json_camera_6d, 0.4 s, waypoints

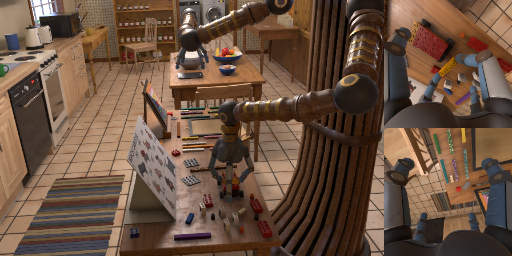R 4 -396 2263, 4 92 39, -83 25 -50, 195, tips 0 -110 179, 109 0 179, 0 109 179, -109 0 179. L 147 190 1399, 6 86 51, 99 2 -16, 57, tips 0 38 178, 115 0 177, 0 -39 178, -115 0 177. Base. Camera 1598, -4 -92 -39
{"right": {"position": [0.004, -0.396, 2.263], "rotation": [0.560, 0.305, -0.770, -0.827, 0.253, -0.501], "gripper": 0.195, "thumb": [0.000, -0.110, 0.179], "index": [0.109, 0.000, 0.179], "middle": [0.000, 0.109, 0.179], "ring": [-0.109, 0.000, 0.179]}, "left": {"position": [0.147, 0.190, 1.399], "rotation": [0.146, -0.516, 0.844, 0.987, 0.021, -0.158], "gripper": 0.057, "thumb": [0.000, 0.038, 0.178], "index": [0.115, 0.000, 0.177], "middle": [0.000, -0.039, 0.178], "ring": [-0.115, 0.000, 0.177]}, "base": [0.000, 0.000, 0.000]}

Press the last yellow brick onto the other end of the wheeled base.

{"right": {"position": [0.004, -0.396, 2.262], "rotation": [0.560, 0.306, -0.770, -0.827, 0.253, -0.501], "gripper": 0.195, "thumb": [0.000, -0.110, 0.179], "index": [0.109, 0.000, 0.179], "middle": [0.000, 0.109, 0.179], "ring": [-0.109, 0.000, 0.179]}, "left": {"position": [0.154, 0.201, 1.424], "rotation": [0.030, -0.520, 0.853, 0.998, -0.026, -0.051], "gripper": 0.043, "thumb": [0.000, 0.020, 0.170], "index": [0.115, 0.000, 0.177], "middle": [0.000, -0.012, 0.166], "ring": [-0.115, 0.000, 0.177]}, "base": [0.000, 0.000, 0.000]}
